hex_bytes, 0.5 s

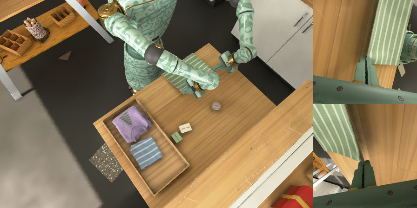R 150 953 425, -48 87 12, 56 41 -72, 2. L 341 955 572, -49 86 10, -56 -40 72, 2. Base. Camera 1011, -1 94 34, 100 1 0

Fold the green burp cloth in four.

7A7B336D04F281090EFFF86B4C76DCB05815914FFF800800800
